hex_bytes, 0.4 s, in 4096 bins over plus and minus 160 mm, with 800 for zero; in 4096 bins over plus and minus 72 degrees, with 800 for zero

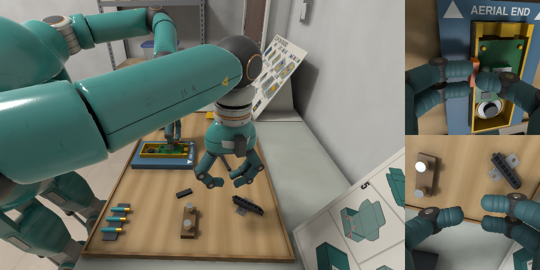R 45 313 312, 0 100 0, 96 0 28, 15, tips 0 -17 129, 12 16 130, -12 16 130. L -98 387 569, 3 97 -23, -6 -23 -97, 2, tips 0 11 129, 12 -8 131, -12 -9 130. Base. Camera 430, -1 54 84, 100 2 0

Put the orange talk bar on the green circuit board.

800800800800800800E218008008008008008008008008008047F382F7F77B27ECFE2800800800800800800800800800800800800
